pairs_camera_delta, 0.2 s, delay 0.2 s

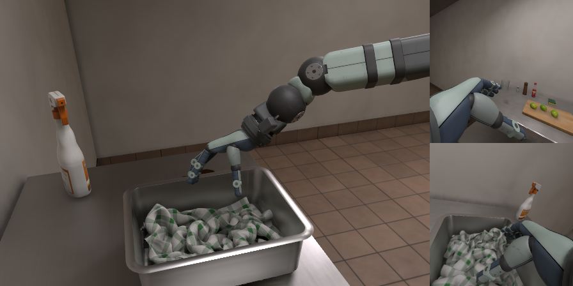R -1 80 680, -23 97 -2, -90 -20 39, 81, tips 13 -10 103, 18 89 104, 3 90 105, -11 90 102. L 636 66 275, -86 36 37, 35 -13 93, 81, tips 13 10 103, 18 -89 104, 3 -89 105, -11 -90 102. Camera 1414, -4 -90 -43

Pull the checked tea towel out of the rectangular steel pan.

R: position x=-1 y=+13 z=+5 | L: position x=+0 y=+0 z=+0 rotation rx=+0.0 ry=+0.0 rz=+0.0
